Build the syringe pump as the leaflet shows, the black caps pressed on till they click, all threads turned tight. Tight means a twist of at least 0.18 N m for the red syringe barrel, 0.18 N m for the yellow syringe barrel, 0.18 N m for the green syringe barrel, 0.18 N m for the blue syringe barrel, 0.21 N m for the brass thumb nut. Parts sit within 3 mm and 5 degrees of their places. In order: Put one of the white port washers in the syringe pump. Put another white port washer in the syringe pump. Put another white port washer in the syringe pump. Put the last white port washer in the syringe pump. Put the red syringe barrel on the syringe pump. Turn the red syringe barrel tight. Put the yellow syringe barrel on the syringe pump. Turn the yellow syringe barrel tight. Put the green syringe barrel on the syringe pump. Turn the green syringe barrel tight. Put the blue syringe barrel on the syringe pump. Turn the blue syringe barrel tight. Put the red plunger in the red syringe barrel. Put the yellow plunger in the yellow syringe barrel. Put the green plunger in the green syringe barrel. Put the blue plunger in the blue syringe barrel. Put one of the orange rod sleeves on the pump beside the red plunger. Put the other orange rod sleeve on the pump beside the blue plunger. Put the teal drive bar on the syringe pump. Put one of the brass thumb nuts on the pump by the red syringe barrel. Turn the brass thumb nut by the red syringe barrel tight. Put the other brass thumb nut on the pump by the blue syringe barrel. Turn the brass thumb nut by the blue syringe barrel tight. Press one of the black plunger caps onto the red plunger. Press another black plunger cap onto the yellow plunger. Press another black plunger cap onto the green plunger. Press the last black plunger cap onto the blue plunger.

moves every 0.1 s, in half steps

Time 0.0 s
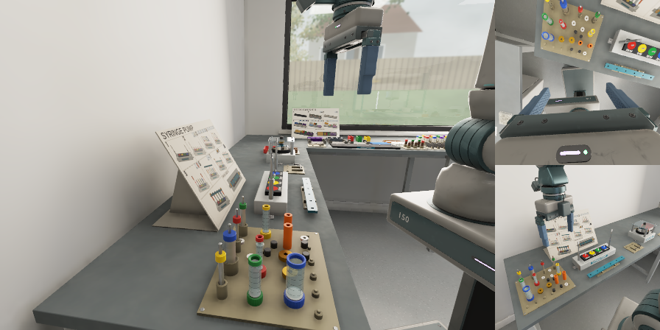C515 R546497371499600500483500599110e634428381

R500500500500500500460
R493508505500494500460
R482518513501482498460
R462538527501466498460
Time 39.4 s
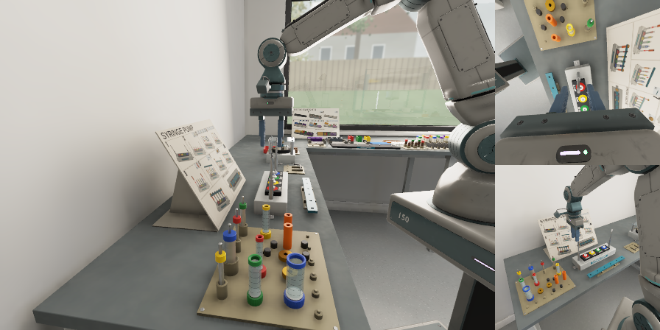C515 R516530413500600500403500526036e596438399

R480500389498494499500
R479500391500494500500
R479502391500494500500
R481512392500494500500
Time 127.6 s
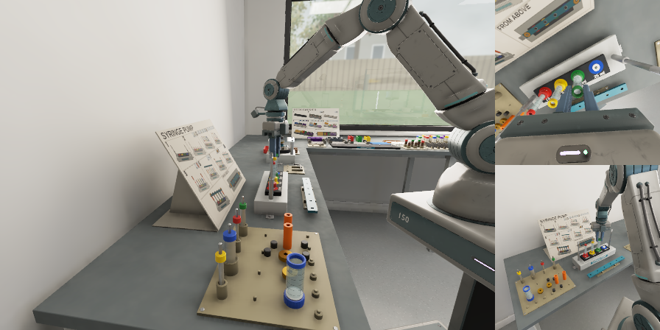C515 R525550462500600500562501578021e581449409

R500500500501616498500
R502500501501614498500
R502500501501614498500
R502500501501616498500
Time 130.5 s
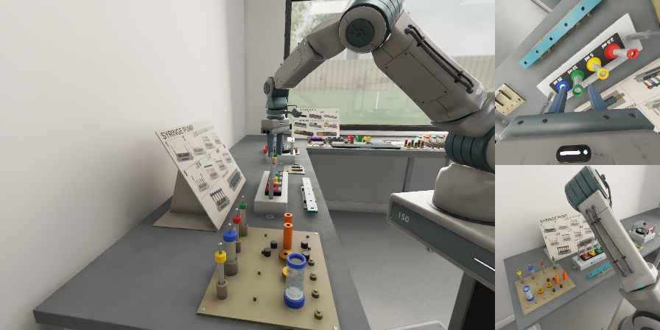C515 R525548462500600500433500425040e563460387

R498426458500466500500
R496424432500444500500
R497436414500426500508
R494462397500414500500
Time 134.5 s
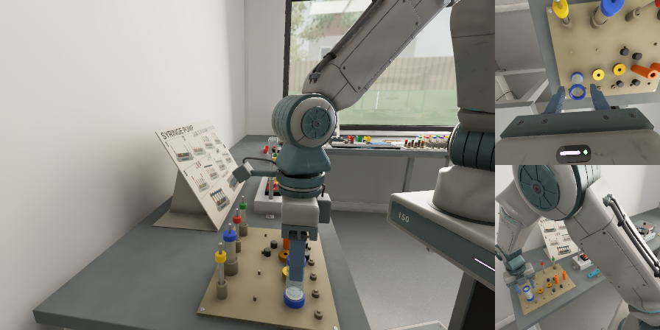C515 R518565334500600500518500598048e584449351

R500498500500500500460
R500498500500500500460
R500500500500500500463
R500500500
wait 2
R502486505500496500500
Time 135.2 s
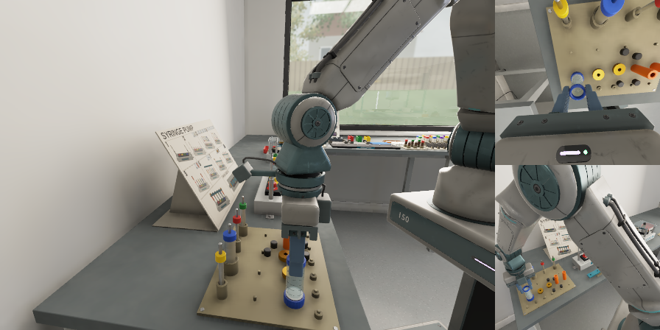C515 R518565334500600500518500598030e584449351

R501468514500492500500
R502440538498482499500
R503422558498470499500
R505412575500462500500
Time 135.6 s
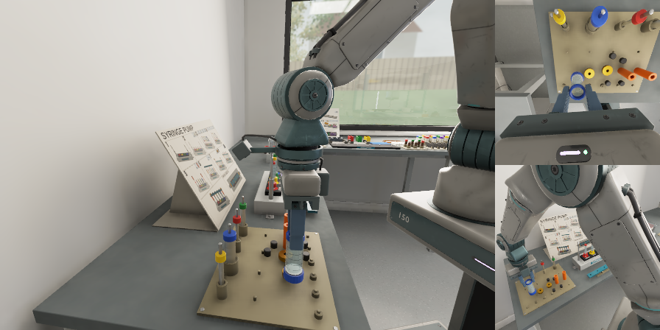C515 R519554341500600500505500600030e588444358

R506414581500458500500
R505416583500458500500
R505418583500456500500
R505418583500456500500
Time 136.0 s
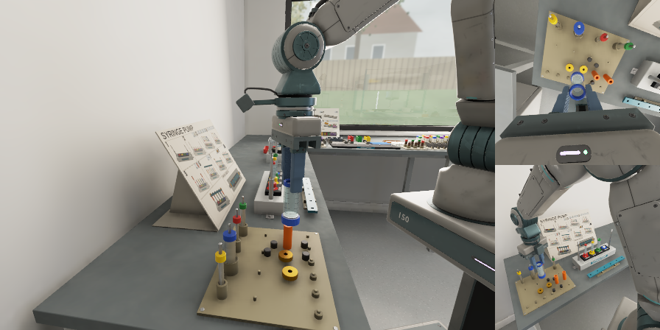C515 R520537358500600500475500597030e597437369

R505418583501456498500
R504420584501456498500
R504424589500454500500
R507438597500450500500
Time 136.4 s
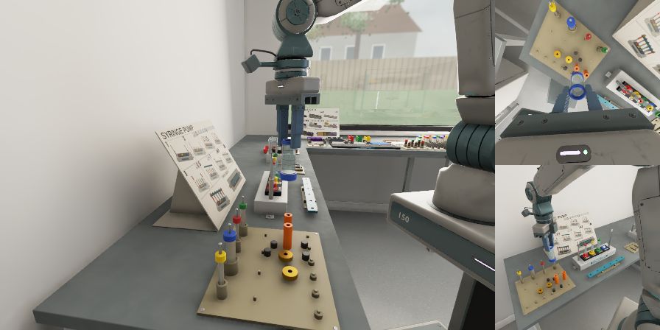C515 R521520375500600500446500584030e604433377

R508456607500444500500
R505478612500442500500
R506492615498440499500
R508500616500438500500
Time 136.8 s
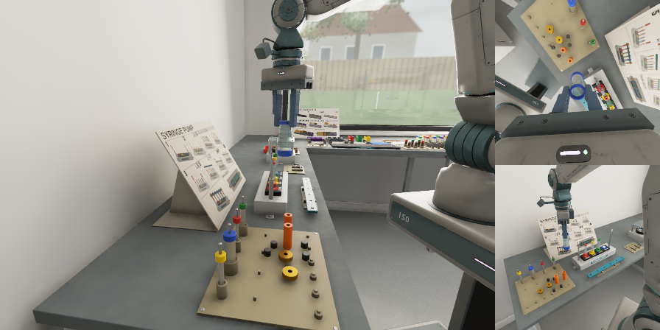C515 R522514398500600500417500556030e606432383

R507500617500438500500
R507500617500438500500
R507500617500438500500
R508500616500438500500
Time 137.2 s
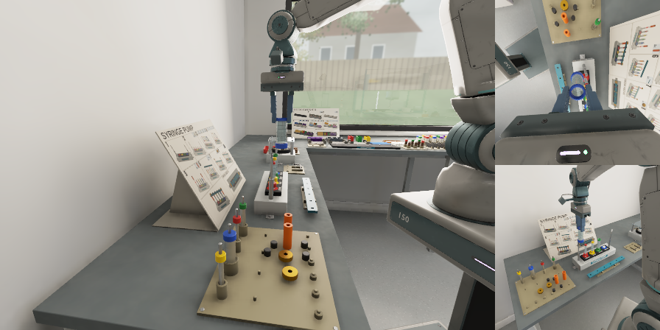C515 R524514422500600500401500516030e602434389

R508500616499438502500
R507500617499438502500
R507502617500438500500
R508506616500438500500
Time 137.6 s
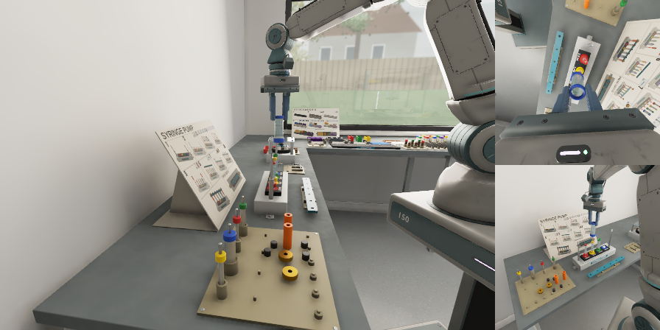C515 R525514443500600499402500478030e597437399

R506512610502440501500
R506520590501452503500
R506528565500464500500
R505532550500472500500
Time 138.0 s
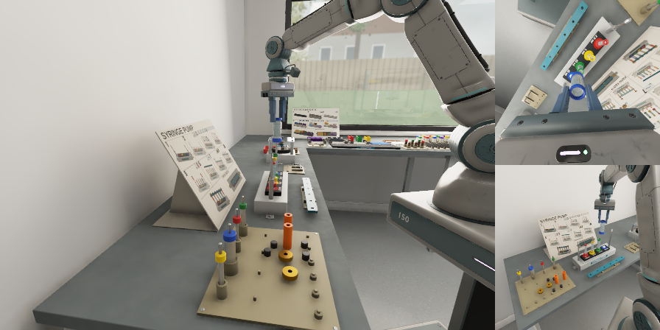C515 R527518465500600500419500442030e592442409

R501540548500474500500e502520556
R502564547500476500500e520524581
R504586543500478500500e526530591
R500590525e518530571
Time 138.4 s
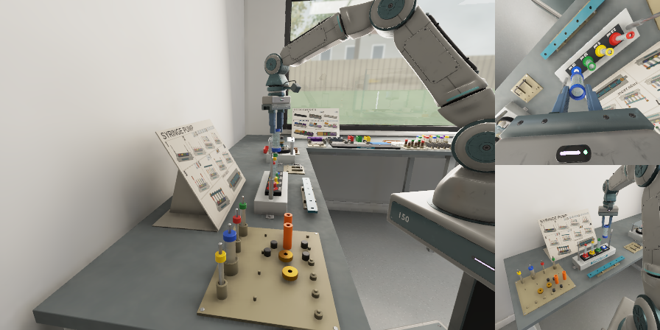C515 R527528474501600500429500430030e594447423

R499578506e512524550
R499552497502498501500e507516529
R501530498e505508516
R501512498
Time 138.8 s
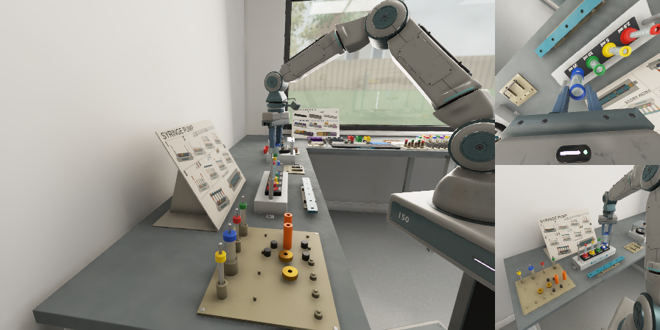C515 R527543476500600500432500427030e595451431

R501504498
hold
hold
R497510501
R497520501
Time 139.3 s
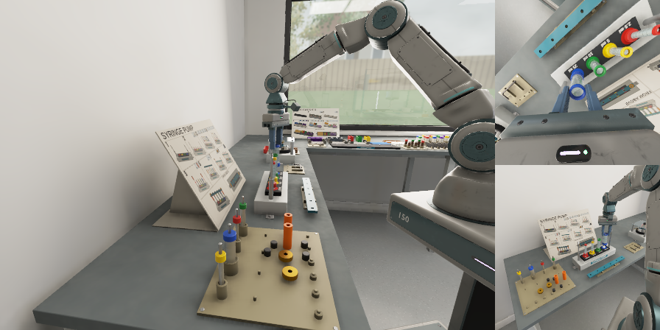C515 R527544476500600500432500427030e595452431

R500522500
R500518500
R500514500
R500514500
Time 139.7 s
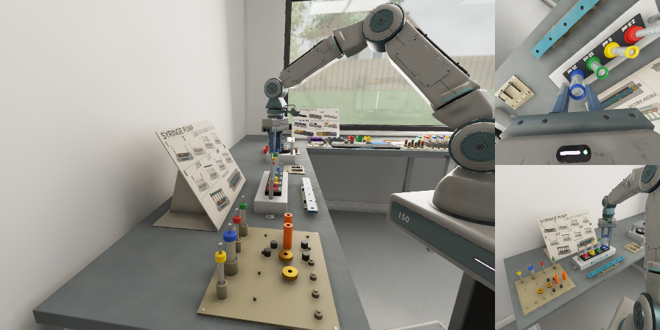C515 R527548476500600500432500427030e594453432

R501510498
hold
hold
R498506499500546500500
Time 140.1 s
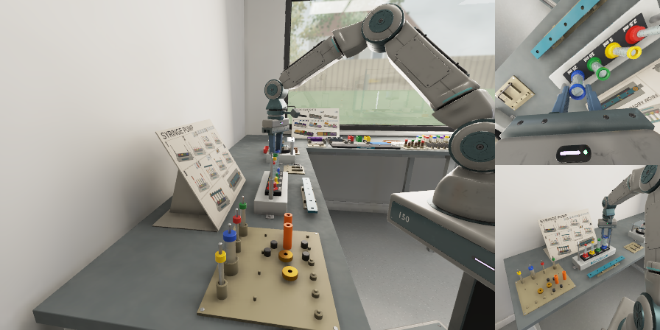C515 R527549476500600500432500427030e594453432

R498506499500590500500
R498506499500612500500
R500506500500614500500
R500506500502616501500
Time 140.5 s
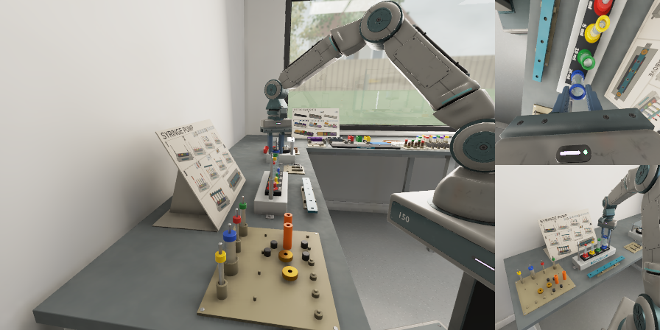C515 R527549476500600500401500487030e591452429

R500506500503616499500
R500506500501614498500
R500506500500614500500
R500504500501616498500
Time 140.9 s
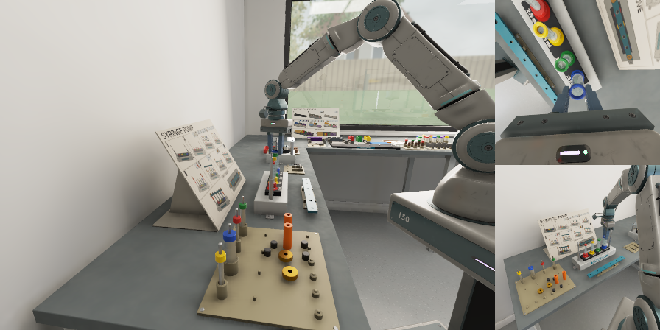C515 R527549476499600500422500562030e587452424

R500504500501616498500
R500504500501616498500
R500504500501616498500
R500504500501614498500
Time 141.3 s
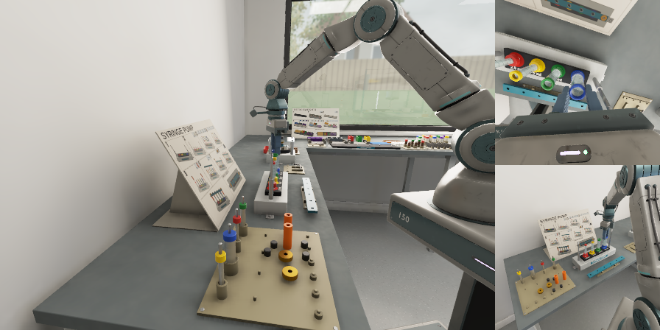C515 R527549476500600500481500598030e583452419

R500504500501614498500
R500504500501616498500
R500504500501616498500
R500504500501616498500
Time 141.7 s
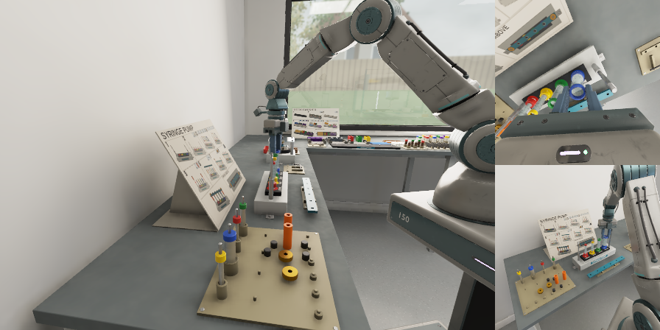C515 R527549476500600500565501576030e579453415

R500504500501614498500
R500504500501614498500
R500504500501616498500
R500504500501616498500
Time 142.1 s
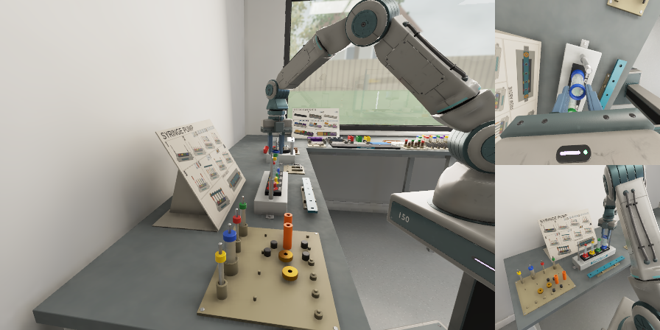C515 R527549476499600500599501516030e575454410

R500504500499616497500
R500504500499616497500
R502504501499616497500
R502504501500614496500
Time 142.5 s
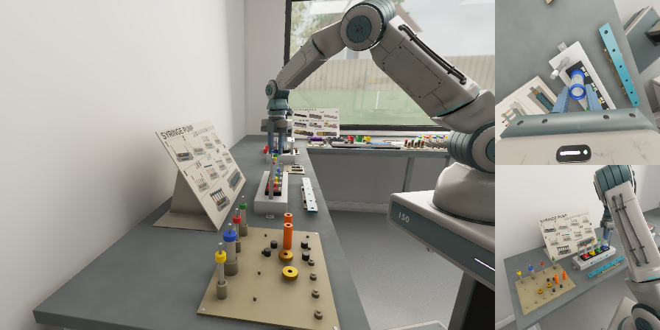C515 R527549476499600500573501432030e570457406

R500504500500614496500e467526473
R500504500499616497500
R500504500501616498500
R500504500501616498500
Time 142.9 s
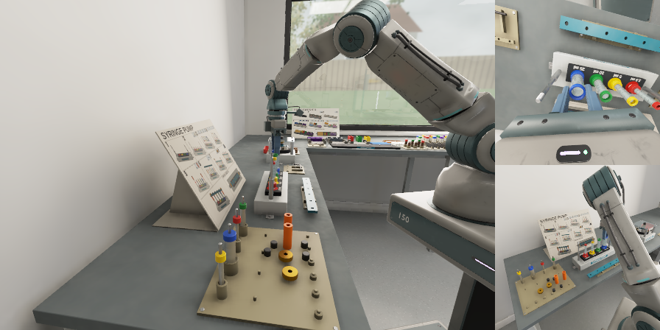C515 R527549476500600500502500400030e564461401

R502504501501614498500
R502504501501614498500
R502504501501608498500
R500504500501572498500
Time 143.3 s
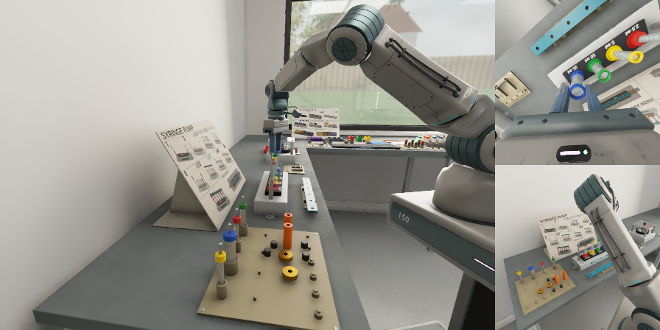C515 R527549476499600500431500427030e560466397

hold
hold
hold
R502504501500502500513
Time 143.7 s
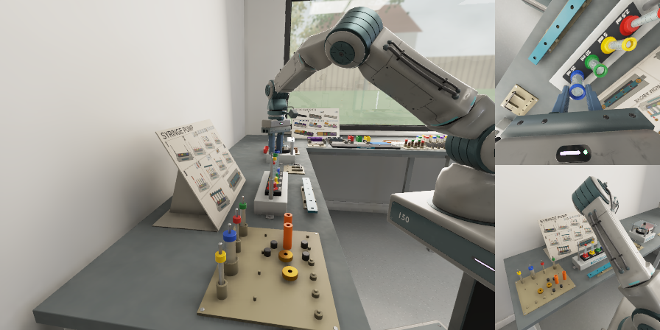C515 R527549476499600500423500437030e559467397

hold
hold
hold
R501498498500476500500
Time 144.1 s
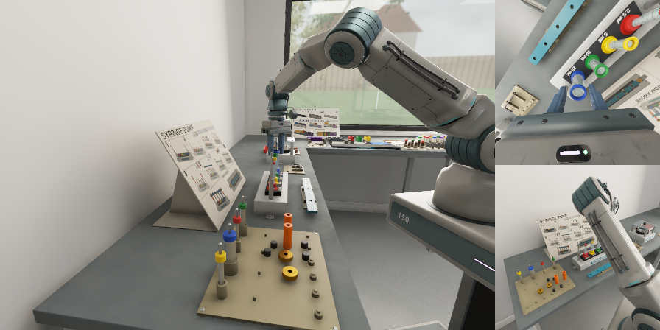C515 R527550476499600500423500437043e559467397

R501498498500432500500
R500500500500400500500e517482514
R500500500500388500500
R498500499500386500500
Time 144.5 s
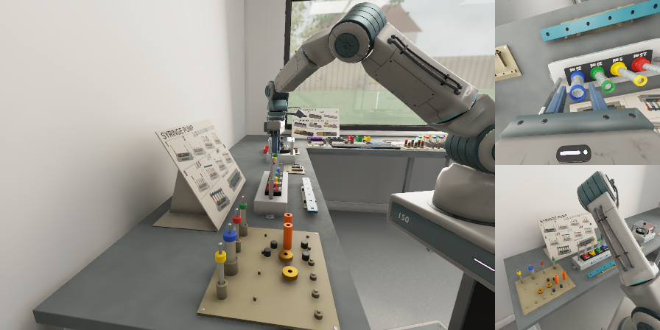C515 R527550476500600500481500402043e562464399

R500498500499386502500
R500498500499386502500
R499500502500386500500
R500500500500386500500
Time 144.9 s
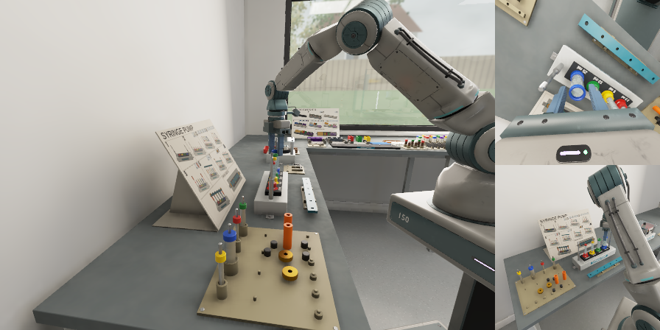C515 R527550476500600500549500413043e567459404

R500500500500388500500
R502500501499388502500
R500500500497386501500
R500500500498386499500
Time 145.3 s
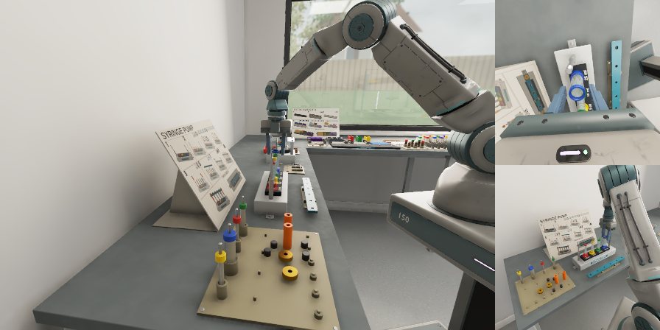C515 R527550476500600500599500484043e572456409

R498500499500386500500
R501500498499386502500
R501500498499386502500
R500500500499388502500
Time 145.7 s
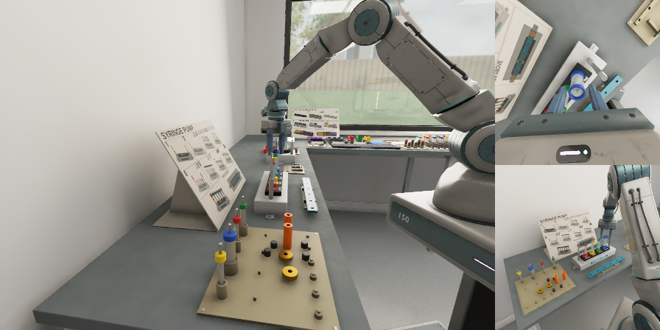C515 R527550476500600500580500560043e577454413

R498498499500388500500
R500498500500386500500
R500500500500386500500
R500500500499386502500
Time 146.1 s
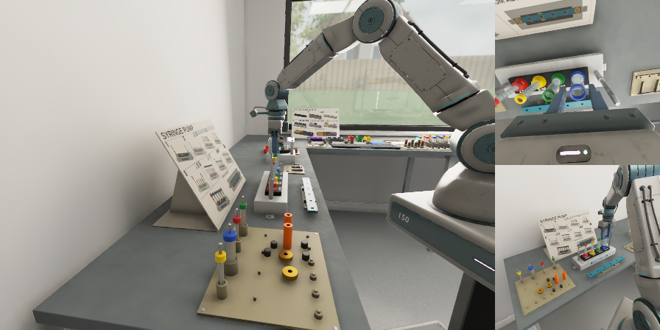C515 R527550476500600500513500599043e582452418

R500500500497386501500
R500500500500386500500
R500500500500388500500
R500500500499388502500
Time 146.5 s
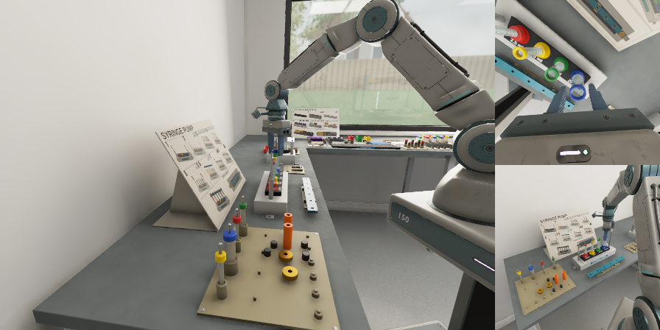C515 R527550476500600500437500578043e586452422

R500500500497386501500e515500519
R500500500500386500500
R498500499500386500500
R500500500499386502500
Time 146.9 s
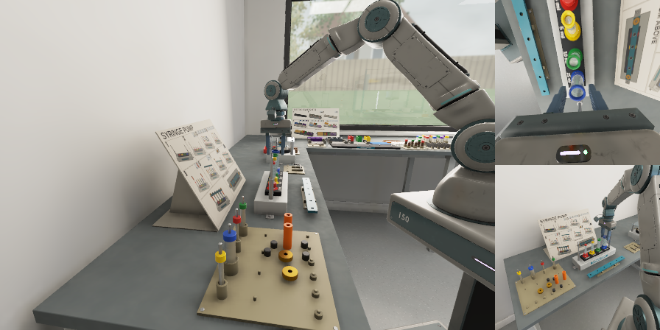C515 R527550476500600500400500509043e589452427

R499500502499386502500
R500500500500388500500
R500498500500388500500
R500500500498410499500
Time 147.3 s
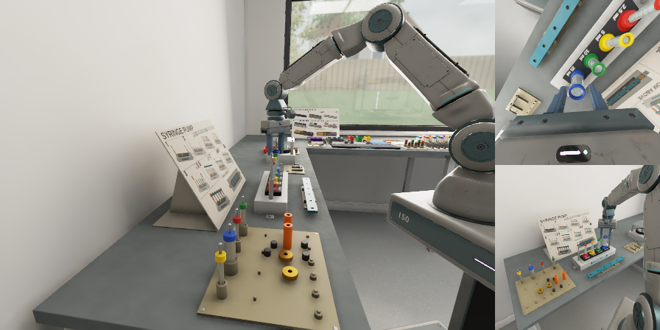C515 R527550476500600500418500443043e593453431

R500500500499452502500
hold
R501498498500500500500
R500500500500502500460
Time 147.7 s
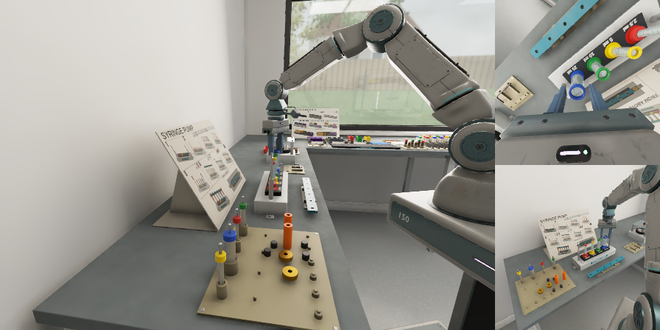C515 R527549476500600500432500427043e594453433

R500500500500500500460
R500500500500500500460
R499500497500500500490
R501500498500524500490
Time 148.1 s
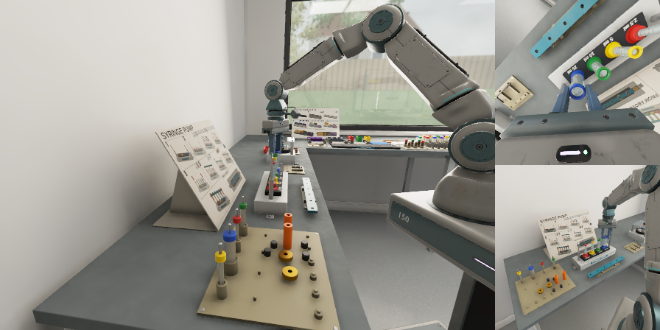C515 R527550476500600500431500427030e594453433

R501500498500568500490
R501500498500600500500
R501500498501612498500
R501500498501614498500
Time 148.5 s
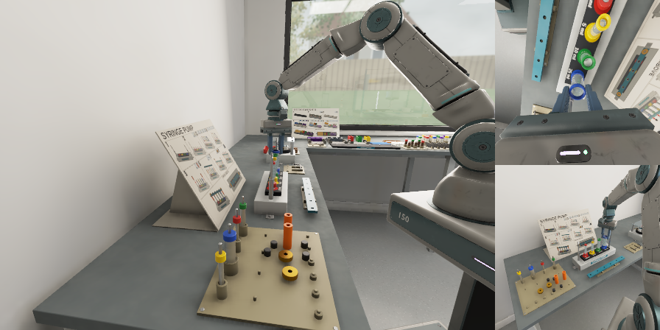C515 R527550476500600500403500477030e591452429

R499500497501616498500
R499500497501616498500
R499500497501614498500
R499500497501614498500
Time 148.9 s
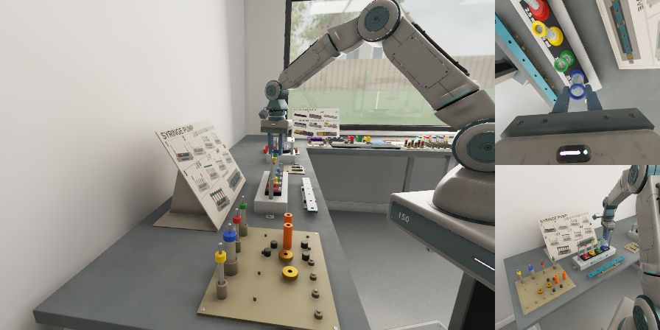C515 R527550476499600500422500563030e588452425

R498500499501614498500
R498500499500614500500
R498500499500614500500
R498500499500614500500
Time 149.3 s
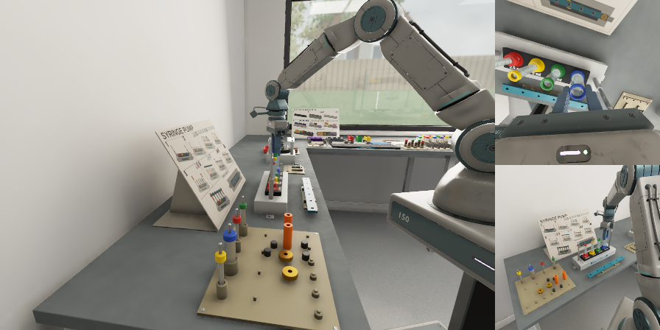C515 R527550476500600500491500600030e584452420

R498500499501614498500
R498500499501616498500
R498500499501616498500
R499500502501614498500
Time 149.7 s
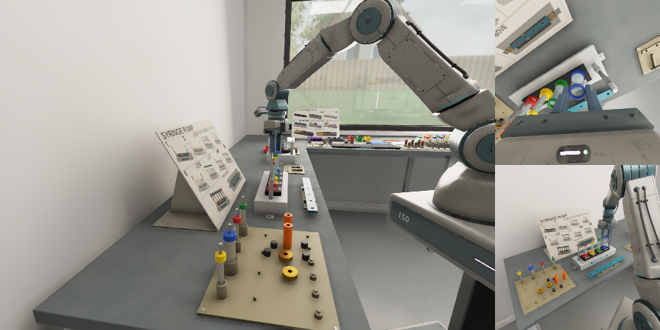C515 R527550476500600499566501575030e579453415

R499500502501614498500
R499500502501614498500
R499500502503614499500
R499500502502614496500
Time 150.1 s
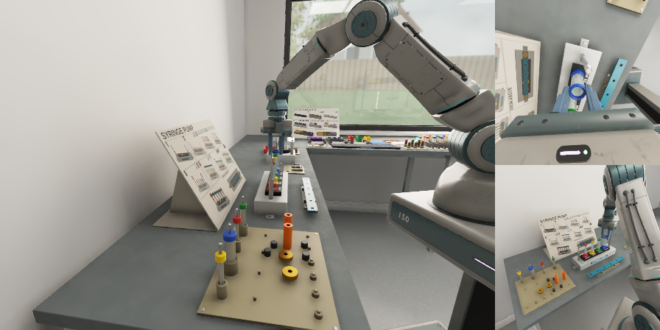C515 R527550476499600499600501505030e575454411

R502500501502614496500
R502500501501614498500
R502500501501614498500e470518472
R502500501501614498500
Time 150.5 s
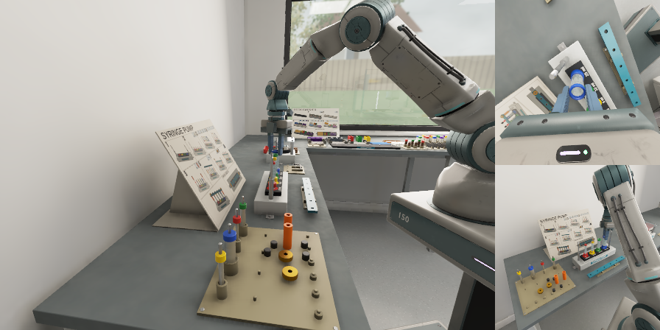C515 R527550476499600500573501432030e570457406

R502500501499614497500
R502500501499614497500
R504500500499614497500
R504500500499614497500
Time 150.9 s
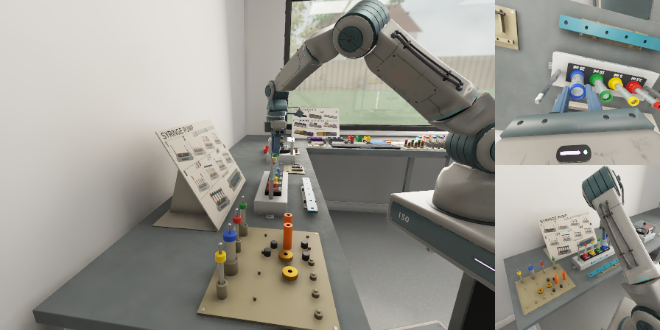C515 R527550476499600500512500401030e565461401

R504500500499612497500
R504500500499612497500
R504500500499614497500
R503498499499590497500
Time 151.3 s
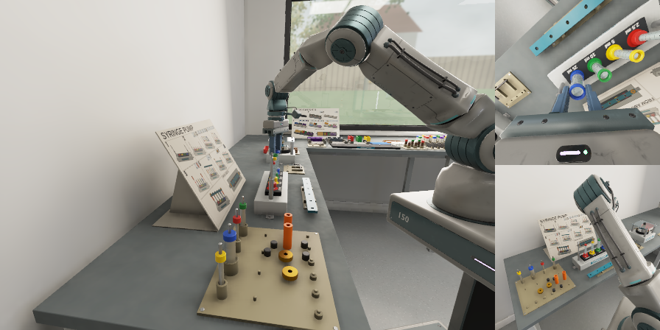C515 R527550476499600500430499428030e560466397

R503498499501548498500
hold
hold
hold
R503498499501500498513
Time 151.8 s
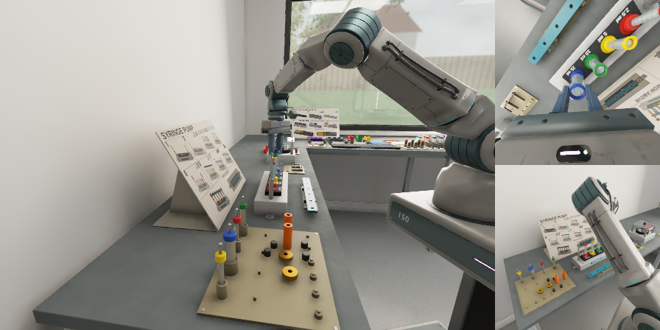C515 R527550476499600500422499437030e558467397

hold
hold
hold
R502502501500474500500
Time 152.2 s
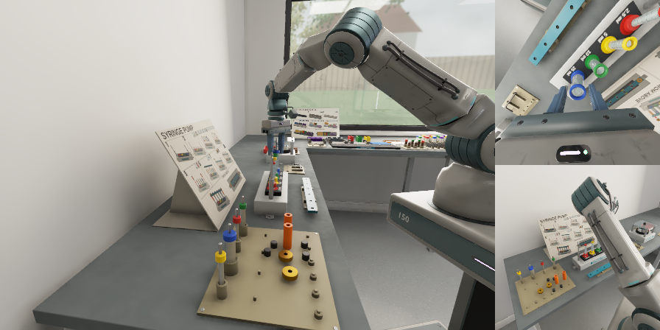C515 R527550476500600500422500438043e558467396

R502500501500432500500
R500500500500400500500
R497500501499388502500e520480518
R500500500497386501500
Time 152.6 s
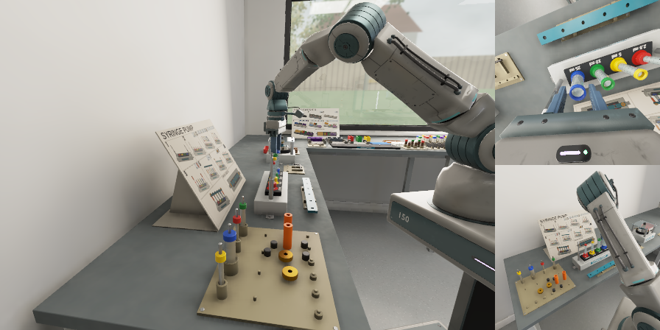C515 R527550476500600500471500404043e562463399

R500500500500386500500
R500498500500386500500
R501500498499386502500
R500500500499386502500
